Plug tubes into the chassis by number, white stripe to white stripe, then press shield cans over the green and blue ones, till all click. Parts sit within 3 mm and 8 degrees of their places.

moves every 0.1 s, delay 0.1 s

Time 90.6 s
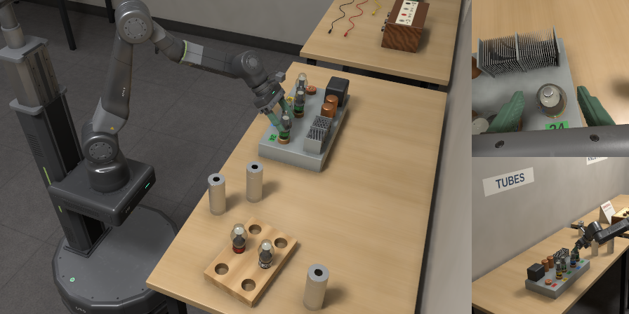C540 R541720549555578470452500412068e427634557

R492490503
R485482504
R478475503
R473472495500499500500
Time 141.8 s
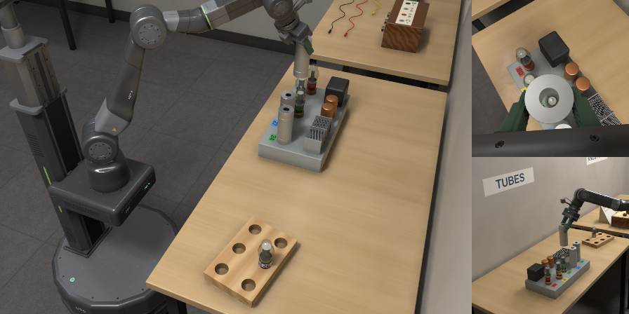C540 R556672586544582536563500422048e437639558

R500515502500499499500
R498511500
R498507499
hold
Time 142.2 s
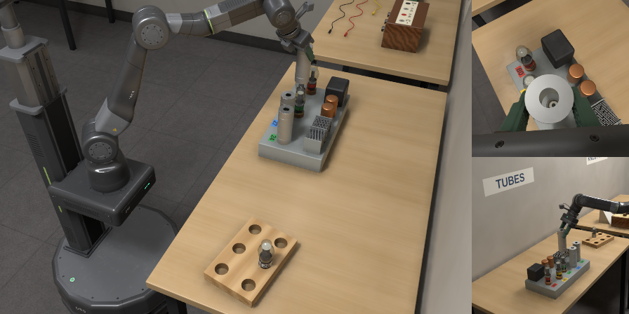C540 R557679587544582537564500423048e438640559

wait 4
R498498499
hold
hold
R499500499
R498507499
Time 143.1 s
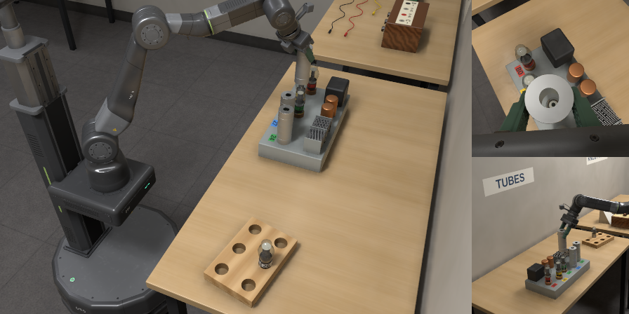C540 R557679587544582537564500423048e438639559

R498516499
R498525500
R498532500
R498535499
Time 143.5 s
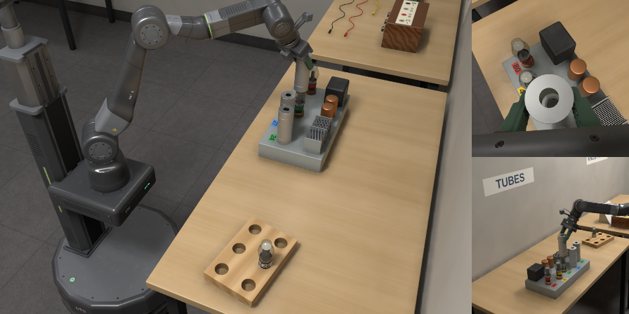C540 R557689587544582537564500423048e438639559

R498535499
R499531499
R499525500
R498520499
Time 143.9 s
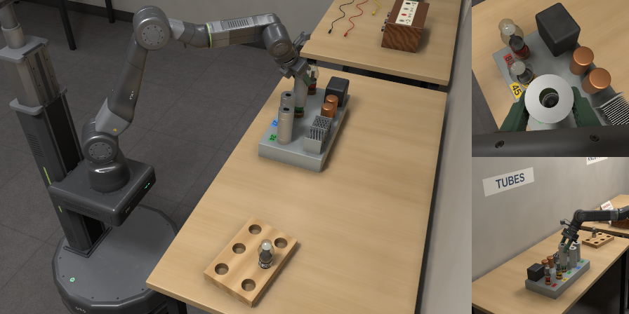C540 R557704587544582537564500423048e439640559

R498515499
R498511499
R498510500
R499510500
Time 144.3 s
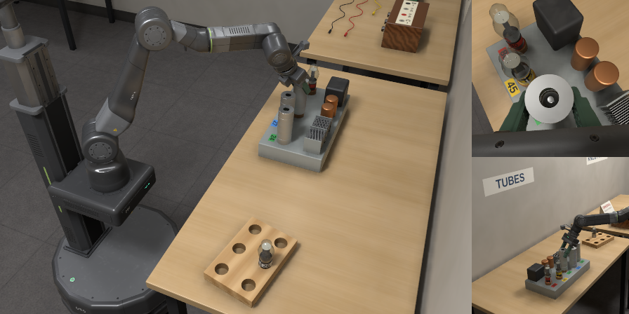C540 R557711587544582537564500423048e440641559

R499510499
R499509499
R499508500
R499510501
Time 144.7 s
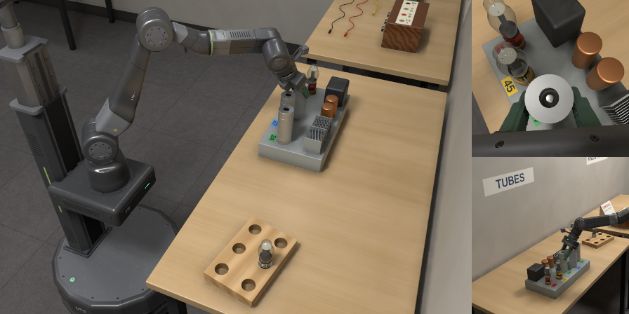C540 R557714587545581537564499423048e441641559

R500513501
R501517501
R500518501
R500513501
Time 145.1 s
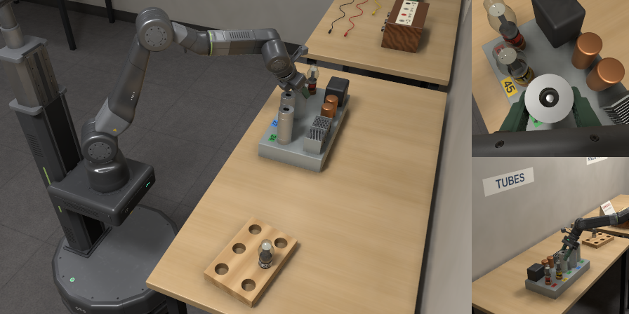C540 R557715587546581538564500423048e441641559

R499507500
R499502500
R498498499
R498497499
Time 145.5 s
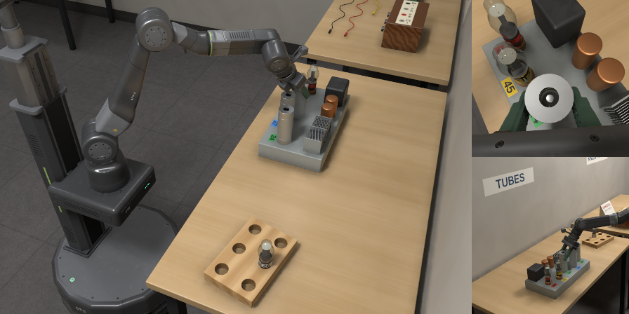C540 R557715587545581538564500423048e441641559

hold
hold
R498497499499499501524
hold
hold
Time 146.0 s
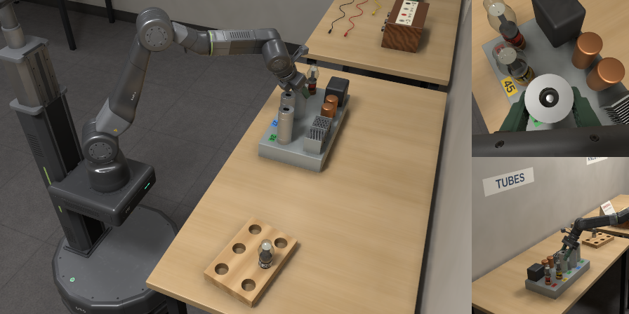C540 R557715587545581537564500424050e441641559

hold
R499500500
hold
R496495498
